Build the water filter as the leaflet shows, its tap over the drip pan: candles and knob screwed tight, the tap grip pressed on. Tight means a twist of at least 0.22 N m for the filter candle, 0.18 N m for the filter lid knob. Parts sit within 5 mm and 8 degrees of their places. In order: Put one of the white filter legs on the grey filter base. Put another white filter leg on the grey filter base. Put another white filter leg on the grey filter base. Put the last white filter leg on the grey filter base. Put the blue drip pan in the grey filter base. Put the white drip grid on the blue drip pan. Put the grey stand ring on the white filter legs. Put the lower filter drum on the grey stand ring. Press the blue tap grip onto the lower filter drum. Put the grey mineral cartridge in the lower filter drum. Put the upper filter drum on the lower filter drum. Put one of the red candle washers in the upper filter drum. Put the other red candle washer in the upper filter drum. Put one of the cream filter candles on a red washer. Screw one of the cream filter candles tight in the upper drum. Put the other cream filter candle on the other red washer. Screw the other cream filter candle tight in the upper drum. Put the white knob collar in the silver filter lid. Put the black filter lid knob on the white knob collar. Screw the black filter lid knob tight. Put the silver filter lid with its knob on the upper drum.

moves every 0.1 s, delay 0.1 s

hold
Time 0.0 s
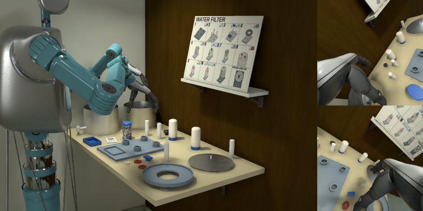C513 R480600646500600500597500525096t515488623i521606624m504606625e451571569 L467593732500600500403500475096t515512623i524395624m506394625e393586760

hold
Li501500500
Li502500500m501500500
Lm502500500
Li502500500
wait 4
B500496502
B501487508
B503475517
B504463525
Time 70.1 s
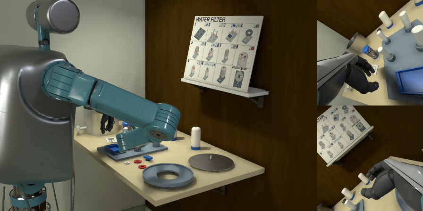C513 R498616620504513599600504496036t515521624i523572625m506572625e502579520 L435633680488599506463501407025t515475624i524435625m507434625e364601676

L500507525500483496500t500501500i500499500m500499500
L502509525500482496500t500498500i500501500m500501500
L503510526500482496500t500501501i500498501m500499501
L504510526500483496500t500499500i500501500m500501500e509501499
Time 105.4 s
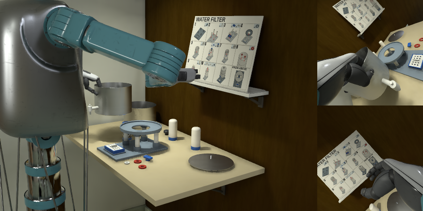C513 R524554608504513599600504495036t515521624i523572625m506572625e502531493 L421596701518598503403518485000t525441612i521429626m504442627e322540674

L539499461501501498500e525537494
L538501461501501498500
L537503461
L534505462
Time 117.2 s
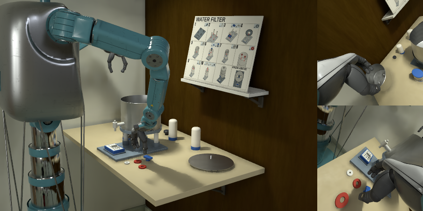C513 R479641634507600507444498583060t515509624i524584625m506584625e496532574 L442571746500600500407500462046t515484624i524423625m507422626e356555730

R515502512505487492500e498500515
R512502510505489494500e498501512
R509501509503492496500e498502508
R507501505502495497500e499502504
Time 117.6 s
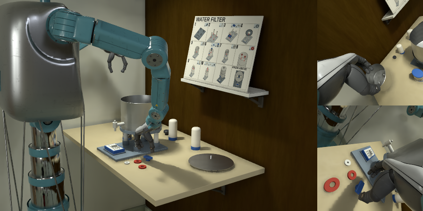C513 R485641639515598516429499571060t515509624i524584625m506584625e495532581 L442571746500600500407500462046t515484624i524423625m507422626e356555730

R503500503e499501502
R501500501
hold
hold
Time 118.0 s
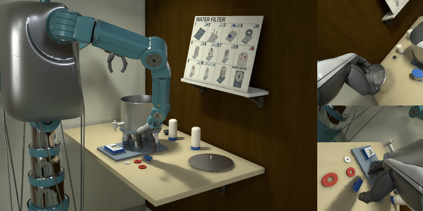C513 R487642640516597518427500568060t515509624i524584625m506584625e494533582 L442571746500600500407500462046t515484624i524423625m507422626e356555730

hold
R501511499500502500500t500504500i500497500m500497500
R502522499500504500500t500506500i500495500m500495500
R501524500
R500518500t500505500i500495500m500495500
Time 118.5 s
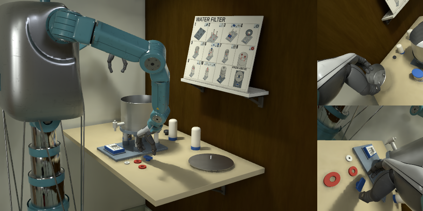C513 R487646640517597517429500570055t515512624i523582625m506582625e493537582 L442571746500600500407500462046t515484624i524423625m507422626e356555730

R500510501t500504500i500495500m500495500
Rt500504500i500495500m500495500
R501500500500501499500t500504500i500495500m500495500
Rt500504500i500495500m500495500
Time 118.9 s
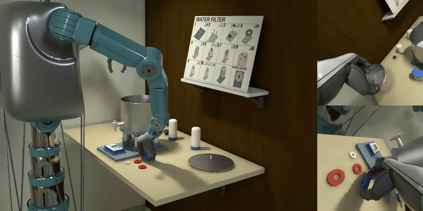C513 R487651640517597517430500571044t515517625i523576625m506576625e490542583 L442571746500600500407500462046t515484624i524423625m507422626e356555730

Rt500504500i500495500m500495500
R500500500t500501500i500499500m500499500
Rt500506499i500499499m500499499
Rt501510498i500497499m500497499
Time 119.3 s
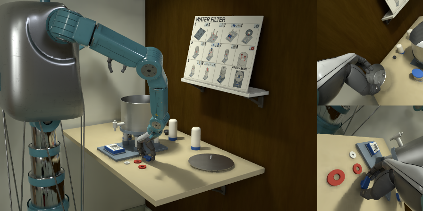C513 R487651640518597517430500571040t515518625i524573626m506573626e491542583 L442571746500600500407500462046t515484624i524423625m507422626e356555730

Rt501512498i500495499m500496499
Rt501510498
R500498500t501513498i499492499m500492498 L502501498500499500500t500498500i500503500m500504500
R498486499t502523494i498487497m500487496 L511504490500496500500t500496500i500505500m500506500
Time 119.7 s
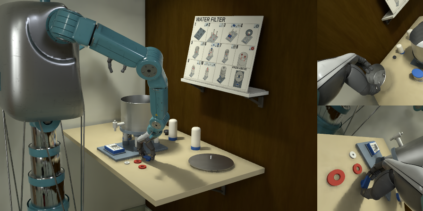C513 R487651640518597517430500571038t515520624i524573625m506573625e491542583 L442571746500600500408500462046t515484624i524423625m507423626e356555730

R496473497t503532490i498483496m499484494 L521507479500492500500t500496500i500505500
R490464493500501500500 L531510470500488500500t500496500i500505500m500505500
R482461489500503501500t503533490i498483496m499484495 L537513465500485500500t500496500i500504500
R474460490500504501500 L539513462501485500500t500496500
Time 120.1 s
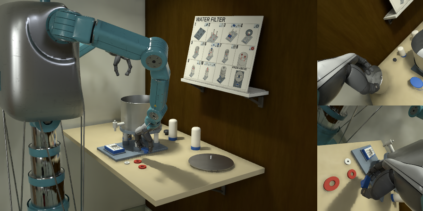C513 R484639638518597517431500572031t514524624i525574626m505566623e495533578 L453574736500600499414499450035t515479624i524429625m507429626e365558727

R469460494500504500500t505528490i496477493m501496499 L539513461501485500500t500498500m500502499
R467460505500503500500 L538513462500484500500t500493498i500504499m500504498
R468461516500503501500i496475493m501499500 L538513463500484500500t500499500i500501500m500501500
R469463523500503501500 L539514463501485499500i500499500m500499500
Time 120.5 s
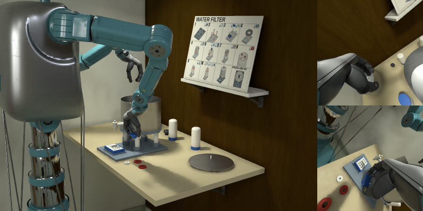C513 R471622637519597516435500576027t514527623i525576626m505562622e498522569 L469580720499600499428499431026t515474623i524433625m507433624e384563716

R469464525500504501500t505523492i496475493m501500500e501492512 L539514463501485499500m500498501e541493473
R469469528500504501500t505516496i496478495m501502501e499498517 L536514464500486500500e538489475
R469476531500503500500 L531515469500488500500e532491472
R473484531500503500500t504517495 L521519479500492499500e518497477
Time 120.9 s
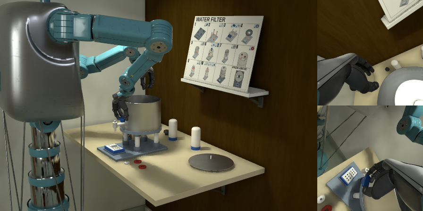C513 R458608649519597515440500580028t515526624i526576626m506563623e499518574 L485586705499600500444499417030t515476624i524431625m507431625e402561703

R477491528500503501500i496479495m500503501 L510523490500496499500
R484496522501502500500 L503523497
R490498515501501500500 L501520499
R496500508 L500512500
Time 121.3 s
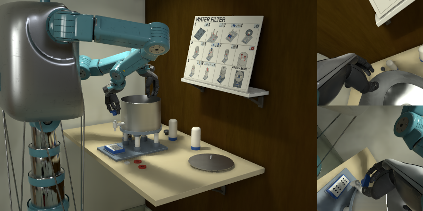C513 R449604659520597514443500582028t515526624i525576626m505563623e496521586 L489595701500600500449500414030t515476624i524431625m507431625e407561696

R499500503 L500504500
hold
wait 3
Lt500497500i500502500m500503500
Lt500495500i500505500m500505500
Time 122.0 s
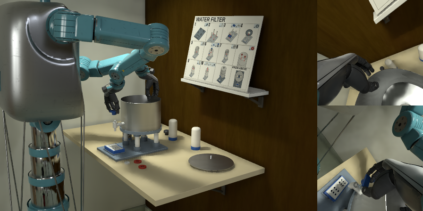C513 R449604660520597514443500582028t515526624i525576626m505563623e496521587 L490597701500600500449500414030t515476624i524431625m507431625e406562695

Lm500505500
Lt500496500i500505500m500505500
Rt505518495i496478494m501503501 Lt500496500i500505500m500505500
Li500505500m500505500
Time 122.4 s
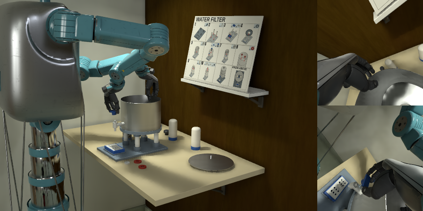C513 R449604660519597514443500582028t515526624i525576626m505563623e496521587 L489597701500600500449500414019t515471624i524436625m507437625e406562695

Lt500496500i500505500m500505500
Lt500496500i500505500m500505500
Lt500496500i500505500m500506500
Rt503518495m501504502 Lt500496500i500505500m500506500
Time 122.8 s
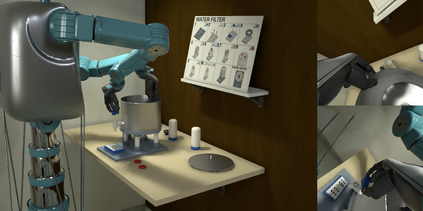C513 R449604660520597514443500582029t516526624i525576626m506563623e496521587 L489597701500600500449500414008t516466624i524442626m507443626e406562695

Lt500496500i500506500m500505500
Lt500496500i500505500
L500502500t500499499i500501499m500501499
L500504500t500491497i499504498m499505497
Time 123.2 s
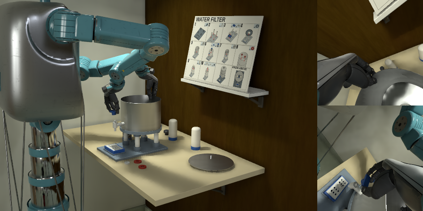C513 R449604660520597514443500582029t516526624i525576626m506563624e496521587 L489597701500600500449500414000t516463625i524448626m507448626e406562695

Lt502481492i498507496m499509495
Lt503475489i497510495m498512493
Lt503477490m499511494
hold
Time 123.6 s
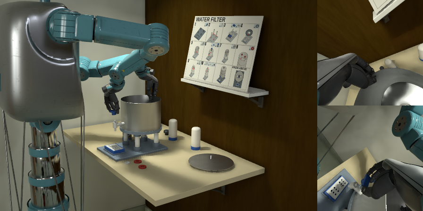C513 R449604660520597514443500582029t516526624i525576626m506563624e496521587 L489598701500600500449500414000t516461623i523449624m508450624e406562695

R500501500500501500500 Lt502477490
R500504500499504500500
R501508499499507500500 Lm497511494
R502510499500508500500
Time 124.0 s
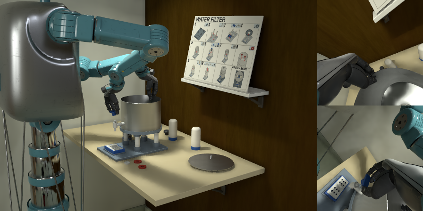C513 R449605660520597513446500584029t516526624i525576626m506563624e496523587 L489598701500600500449500414000t516461623i523449624m508450624e406562695

R502511499500508501500
R501511500
R500510500500502500500
R500509500
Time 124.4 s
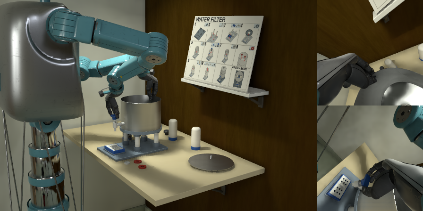C513 R449610660520597511454500589029t516526624i525576626m506563624e495529585 L489598701500600500449500414000t516461623i523449624m508450624e406562695

R500507500
R500505500t503519495i496477494
R500505500t504522493i496475493m501503501
Rt505525492i496474493m501501501
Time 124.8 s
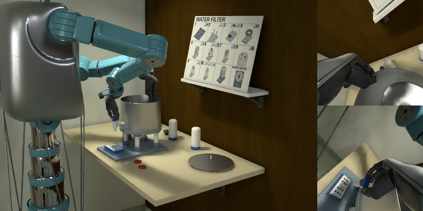C513 R449611660520597511454500589029t515526624i525576626m506563624e494531585 L489598701500600500449500414000t516461623i523449624m508450624e406562695

Rt505527491i496473492
hold
R501504500 Li498508497m497512494
R502504500
